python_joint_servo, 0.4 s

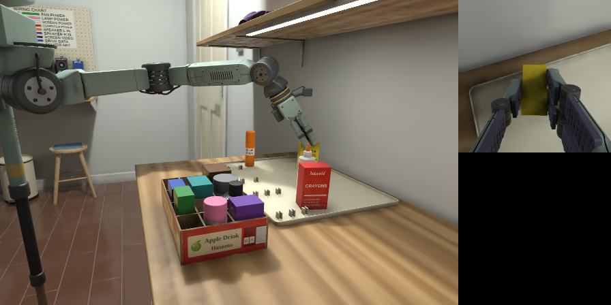R joints -36 95 87 79 104 63 -32, 960 -66 891, 56 -14 -82, -24 -97 0, 27. Torso joints 617. Base. Camera 495 -831 1082, 26 93 -26, 96 -27 2
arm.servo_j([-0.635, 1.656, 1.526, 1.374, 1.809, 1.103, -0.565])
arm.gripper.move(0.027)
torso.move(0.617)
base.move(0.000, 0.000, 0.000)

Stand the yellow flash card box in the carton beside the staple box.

arm.servo_j([-0.675, 1.677, 1.496, 1.450, 1.773, 1.122, -0.536])
arm.gripper.move(0.017)
